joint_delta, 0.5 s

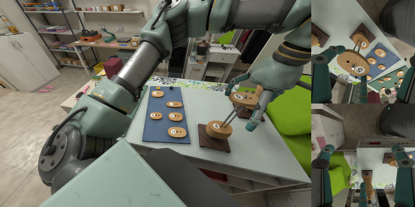R joints 143 44 -117 72 -119 148 56, 465 -369 431, 0 0 -100, 0 100 0, 142, tips 0 -82 147, 71 41 147, -71 41 147. L joints 118 11 -91 89 -108 119 -127, 470 3 302, 8 4 -100, -96 -26 -9, 135, tips 0 112 126, 50 -26 146, -51 -28 148. Torso joints 310. Base. Head 43 45. Camera 85 54 547, 51 48 -71, 68 -73 0

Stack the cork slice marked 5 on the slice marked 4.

L471505497529487475534485t500500500i477503498m523503498
